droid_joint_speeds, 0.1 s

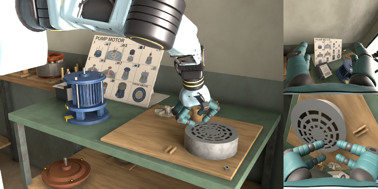R joints 93 103 -118 116 -108 51 63, 372 -462 92, 29 0 -96, -67 71 -20, 24, tips 19 -20 109, 19 20 109, -19 20 109, -19 -20 109. L joints -1 22 55 127 -81 85 -108, 412 365 404, 80 -60 -7, -55 -77 31, 112, tips 19 66 131, 19 -66 131, -19 -66 131, -19 66 131. Torso joints 773. Base. Camera -441 -784 472, 80 51 -32, 54 -84 -1

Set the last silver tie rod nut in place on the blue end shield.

[-0.08, -0.11, 0.07, -0.75, 0.59, 0.48, -0.79, 0.78, 0.000, 0.000, 0.000, 0.000, 0.000, 0.000, 0.000, 0.000, 0.000, 0.000, 0.000, 0.000, 0.00, 0.00, 0.00, 0.00, 0.00, 0.00, 0.00, 0.00, 0.000, 0.000, 0.000, 0.000, 0.000, 0.000, 0.000, 0.000, 0.000, 0.000, 0.000, 0.000, 0.001, 0.000, 0.000, 0.00]
